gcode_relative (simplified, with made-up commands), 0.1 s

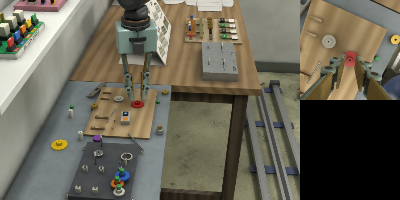R 709 -288 57, 0 0 -100, -96 -26 0, 25. Base. Camera 542 870 759, 9 -84 -53, -99 -10 0

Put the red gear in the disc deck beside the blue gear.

G91 G1 X0.0 Y0.0 Z-2.0
